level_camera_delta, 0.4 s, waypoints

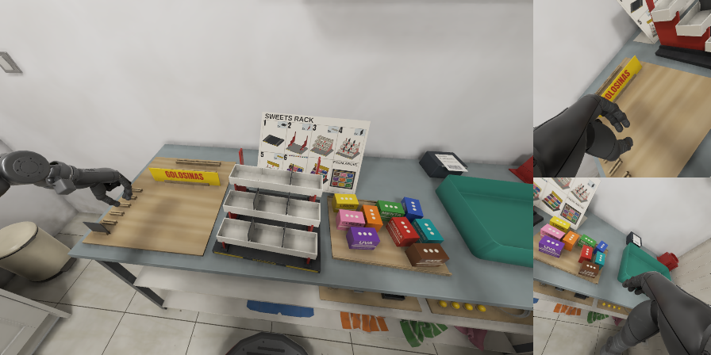R 491 319 37, 0 100 0, 38 0 92, 96, tips 15 -12 123, 21 106 124, 4 106 125, -13 107 122, -28 104 102. L -444 451 387, 1 100 -1, -45 0 -89, 15, tips 15 -32 125, 23 -62 125, 6 -62 126, -10 -40 66, -22 -39 60. Base. Camera 611, 0 68 73, 100 0 0

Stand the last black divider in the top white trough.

R500500500500500500500t500500500i500500500m500500500r500500500l500500500 L365543479501459501501t500500500i500500500m500500500r500500500l500500500 B500500500
